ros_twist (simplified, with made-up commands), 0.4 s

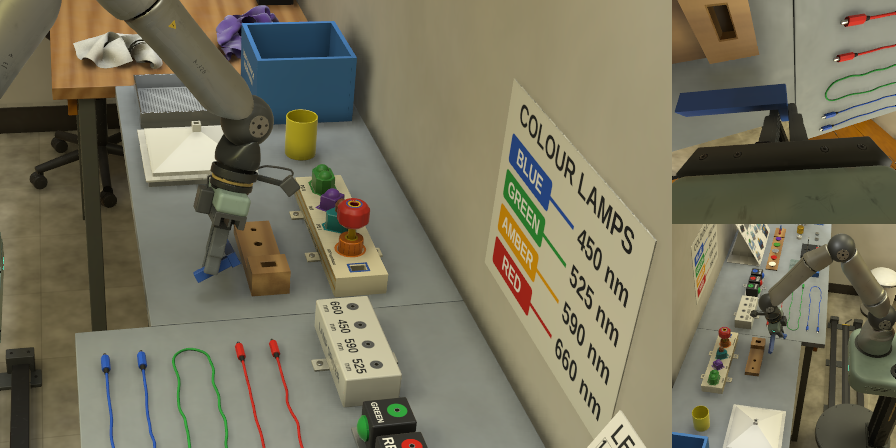R 448 5 74, -26 -26 -93, 1 -96 27, 11. Base. Camera 257 -1394 1002, 22 83 -52, 97 -22 6

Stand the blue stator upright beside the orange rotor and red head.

twist: {linear: {x: -0.034, y: 0.052, z: 0.011}, angular: {x: -0.35, y: -0.63, z: -0.02}}
gripper: {position: 0.007}
cmd_vel: {linear: {x: 0.000, y: 0.000}, angular: {z: 0.000}}
